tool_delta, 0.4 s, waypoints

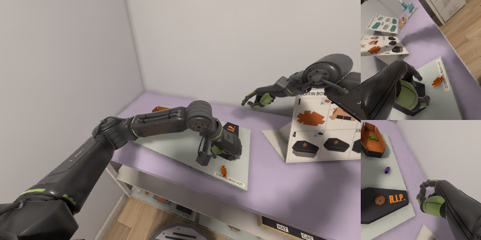R 310 302 397, 0 100 0, -29 0 96, 0, tips 33 78 95, 29 110 121, 5 41 64, -10 38 59, -22 37 54. L 154 395 243, 3 98 17, -99 0 17, 26, tips 15 -19 124, 15 -75 126, 6 -43 74, -10 -40 66, -21 -39 59. Base. Head 8 41. Camera 484, 0 66 75, 100 0 0

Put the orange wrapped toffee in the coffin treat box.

R500500500t500500500i500500500m500499501r500499501l500500500 L523481531500501500499t500500500i500500500m499500500r500500500l499500500 B500500500
